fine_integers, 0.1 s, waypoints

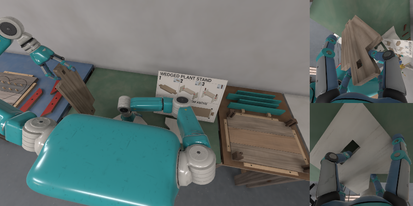R 299 65 52, 0 -1 -100, -67 -74 1, 60, tips 0 -37 123, 86 0 116, 0 37 123, -87 0 116. L 319 343 414, 0 -42 -91, 100 0 -1, 50, tips 0 31 122, 75 0 122, 0 -32 122, -75 0 122. Base. Camera -87 -145 878, 57 8 -82, 18 -98 2
29868,6514,5249,29211,-11319,75,6024,0,-3677,12250,8586,0,11620,0,3687,12255,-8667,0,11623,31897,34334,41392,19783,19833,-4460,4955,0,3079,12231,7546,0,12181,0,-3216,12213,-7504,0,12225,0,0,0

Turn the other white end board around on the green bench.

30803,6637,5010,30638,-6904,47,4638,0,-927,11167,8001,0,11954,0,-50,10651,-8488,0,11723,31920,34327,41575,19759,19807,-4462,3532,0,680,11190,7576,0,12150,0,225,10479,-7496,0,12231,-3,-5,9
